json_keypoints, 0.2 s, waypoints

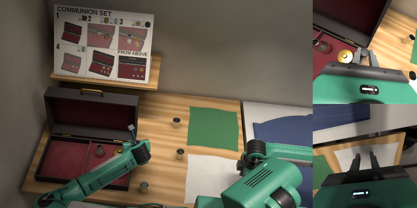R 458 -89 58, 0 1 -100, -100 0 0, 30. L 549 397 102, 70 20 -69, 28 -96 1, 24. Base. Camera -321 285 1355, 66 2 -75, 9 -99 6
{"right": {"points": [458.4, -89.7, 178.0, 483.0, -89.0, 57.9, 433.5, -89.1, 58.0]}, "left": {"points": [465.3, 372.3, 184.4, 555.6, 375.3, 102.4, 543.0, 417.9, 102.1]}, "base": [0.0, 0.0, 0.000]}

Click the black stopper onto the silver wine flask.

{"right": {"points": [458.5, -89.9, 177.9, 483.2, -89.2, 57.9, 433.6, -89.3, 57.9]}, "left": {"points": [452.6, 423.4, 200.8, 541.6, 427.7, 118.6, 533.1, 461.1, 118.3]}, "base": [-0.1, -0.1, 0.000]}
